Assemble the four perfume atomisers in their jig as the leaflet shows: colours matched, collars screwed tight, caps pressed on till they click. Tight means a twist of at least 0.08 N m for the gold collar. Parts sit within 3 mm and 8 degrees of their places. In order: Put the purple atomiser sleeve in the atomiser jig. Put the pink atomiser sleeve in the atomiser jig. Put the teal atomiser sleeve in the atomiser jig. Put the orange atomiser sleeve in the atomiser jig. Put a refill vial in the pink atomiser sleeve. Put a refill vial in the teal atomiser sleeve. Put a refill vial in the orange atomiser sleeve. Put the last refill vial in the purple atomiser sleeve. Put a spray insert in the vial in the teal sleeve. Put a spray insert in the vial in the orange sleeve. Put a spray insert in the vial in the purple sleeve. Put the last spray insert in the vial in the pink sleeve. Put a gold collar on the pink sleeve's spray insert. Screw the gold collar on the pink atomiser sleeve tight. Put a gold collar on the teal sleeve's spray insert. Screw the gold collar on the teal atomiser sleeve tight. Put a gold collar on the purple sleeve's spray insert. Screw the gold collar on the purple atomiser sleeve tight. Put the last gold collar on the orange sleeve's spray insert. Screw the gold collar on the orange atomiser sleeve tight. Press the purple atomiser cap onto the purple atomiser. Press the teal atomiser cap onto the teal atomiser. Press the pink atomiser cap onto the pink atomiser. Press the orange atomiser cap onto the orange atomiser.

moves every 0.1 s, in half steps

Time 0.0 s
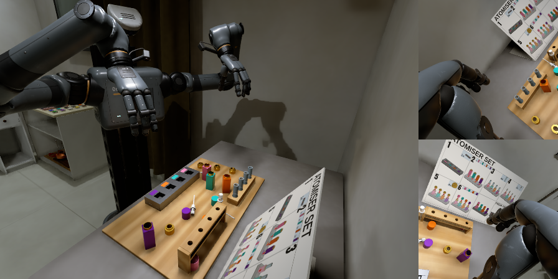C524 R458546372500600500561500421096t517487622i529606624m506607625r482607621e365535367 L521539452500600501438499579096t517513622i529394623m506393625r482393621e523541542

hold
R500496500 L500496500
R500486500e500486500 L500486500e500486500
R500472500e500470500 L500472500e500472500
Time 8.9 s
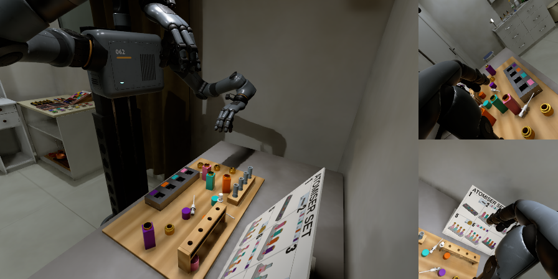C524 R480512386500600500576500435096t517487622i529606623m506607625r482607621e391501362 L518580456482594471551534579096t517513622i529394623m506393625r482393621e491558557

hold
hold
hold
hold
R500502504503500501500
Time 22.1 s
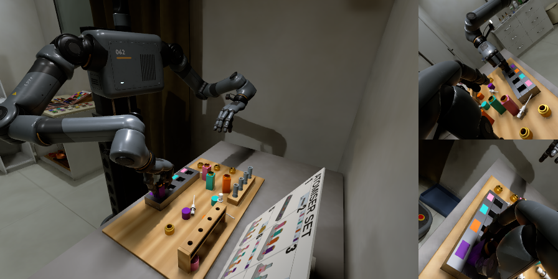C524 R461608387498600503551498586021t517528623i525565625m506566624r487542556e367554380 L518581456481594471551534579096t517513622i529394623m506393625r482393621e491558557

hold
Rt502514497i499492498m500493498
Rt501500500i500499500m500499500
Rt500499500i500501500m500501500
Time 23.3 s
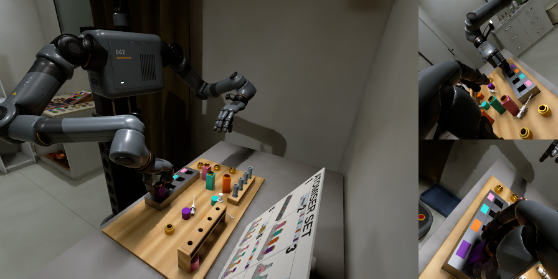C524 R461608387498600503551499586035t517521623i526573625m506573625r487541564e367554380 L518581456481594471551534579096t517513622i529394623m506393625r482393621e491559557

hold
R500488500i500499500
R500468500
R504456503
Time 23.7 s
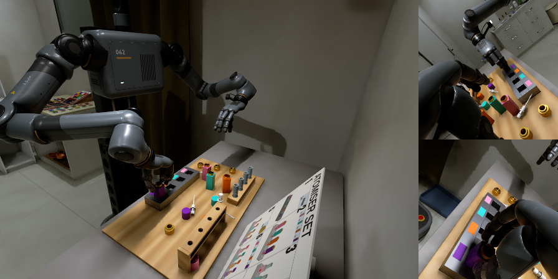C524 R461605387498600502551499586035t517521623i526572625m506572625r487540566e366553380 L518581456481594471551534579096t517513622i529394623m506393625r482393621e491559557

R508454507
R523458522498502501500t500499500i500501500m500501500
R544470544
R564482563500504500500
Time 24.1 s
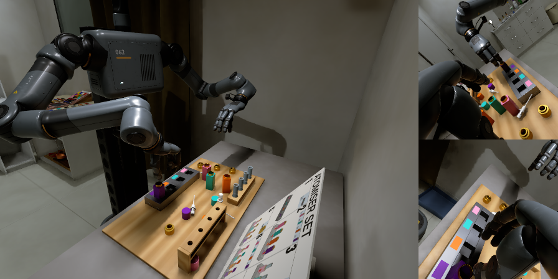C524 R468596393498600502552500585036t516520623i526573625m506573625r487540566e371552378 L517580456481594471551534579096t517513622i529394623m506393625r482393621e491559557

R576496573499504498500
R581504577497504499500
R581508579497506499500
R579512578
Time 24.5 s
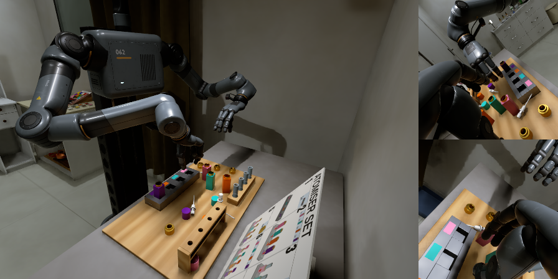C524 R486597410498600500555501583036t516520623i526573625m506573625r487540566e387556381 L518581456481594471551534579096t517513622i529394623m506393625r482393621e491558557

R577516574499504498500
R567516564498504496500
R549512548498504496500
R527508529
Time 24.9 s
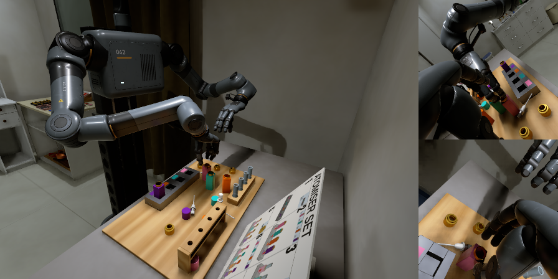C524 R499600422499600499557502582036t516520623i526573625m506573625r487540566e401559386 L518581456481594471551534579096t517513622i529394623m506393625r482393621e491558557

R511504512
hold
hold
hold
hold
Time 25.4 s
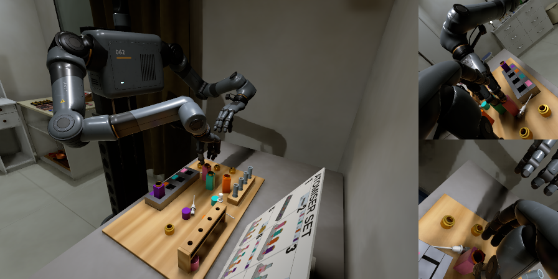C524 R500600423500600499557501582036t516520623i526573625m506573625r487540566e402559387 L518581456481594471551534579096t517513622i529394623m506393625r482393621e491558557

R500518500
R499538498
R499546498
R500544500
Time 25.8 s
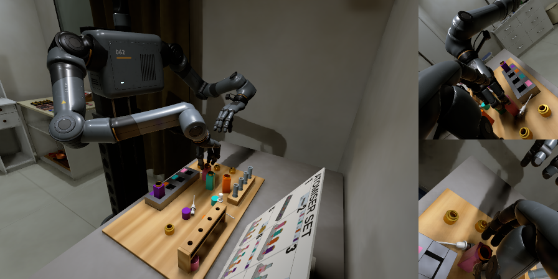C524 R500606423499600499557501582036t516520623i526573625m506573625r487540566e402560389 L518581456481594471551534579096t517513622i529394623m506393625r482393621e491559557

R500526500
R500508500
hold
Rt500503500i500496500m500497500
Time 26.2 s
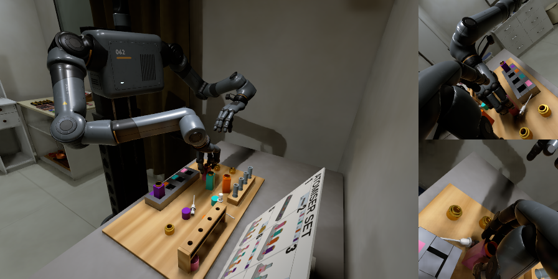C524 R500610423500600499557501582036t516520623i526573625m506573625r487540566e401561389 L518581456481594471551534579096t517513622i529394623m506393625r482393621e491559557

Rt500505500i499494500m500495500
Ri499493500m500495500
Rt500504500i499493500m500495500
Rt500504500i499493500m500495500
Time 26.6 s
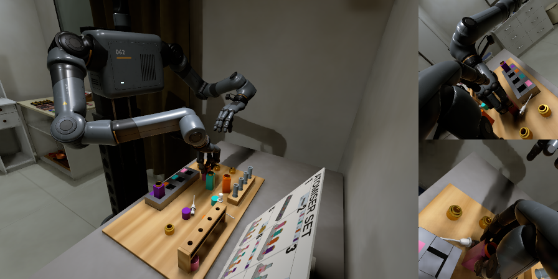C524 R500610423500600499557501582025t516525624i525565625m506567625r487540566e401561389 L518581456481594471551534579096t517513622i529394623m506393625r482393621e491559557

Rt500499500i500498499m500495500
Rt501501500i500497499m500499500
Rt501512497i499492498m500496498r500500499
Rt502524493i499487496m500492496r500500497
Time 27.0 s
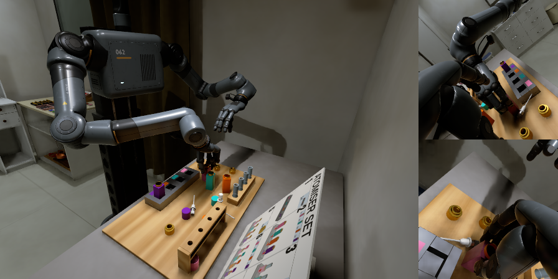C524 R500610423500600499557501582023t516525623i525563625m506565625r487540566e401561389 L518581456481594471551534579096t517513622i529394623m506393625r482393621e491559557

Rt503531489i499484494m500488494
R500500500t504529490m500488495r500500497
Ri499484494r500500497
Rm500488495
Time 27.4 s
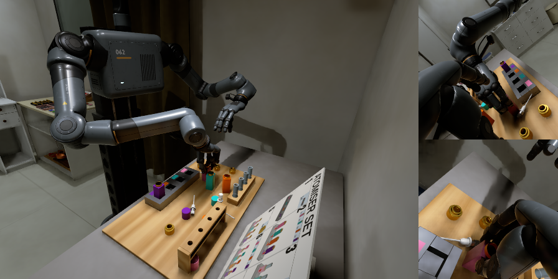C524 R500610423500600499557501582021t516526623i525563625m506564624r487540562e401561389 L518581456481594471551534579096t517513622i529394623m506393625r482393621e491559557

Ri499484495r500500497
R500496500
R498480501r500501497
R493462499
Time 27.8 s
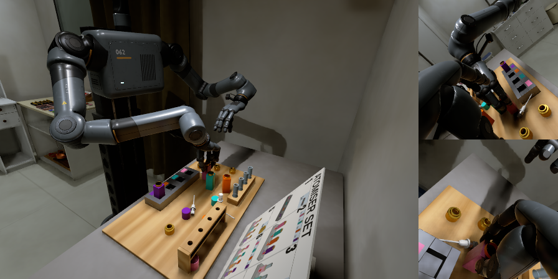C524 R500607423500600499557501582021t516526623i525563625m506564624r487541558e401561389 L518581456481594471551534579096t517513622i529394623m506393625r482393621e491559557

R477450499500498500500
R459448500502494499500r500501499
R439460497502492499500
R428478498503490501500
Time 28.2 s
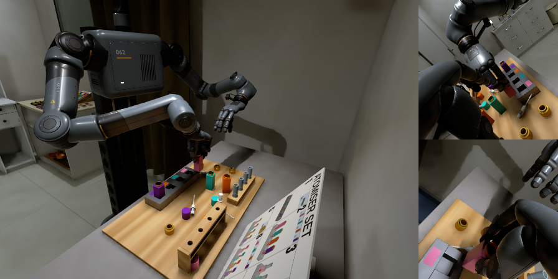C524 R492598422501600499555500584021t516526623i525563625m506564624r487542557e394559385 L518581456481594471551534579096t517513622i529394623m506393625r482393621e491559557

R443500499503492501500
R463514499501494502500
R484514500
hold
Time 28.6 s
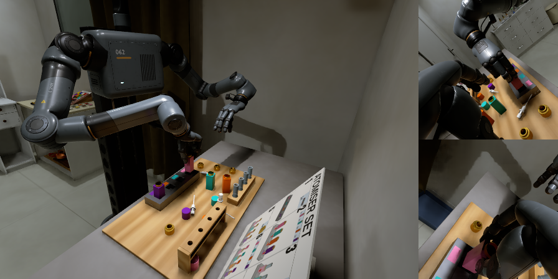C524 R483599422500600500551500586021t516526623i525563625m506564624r487542557e387560384 L518581456481594471551534579096t517513622i529394623m506393625r482393621e491559557

hold
hold
R501504502502506504500
R502510504503512505500
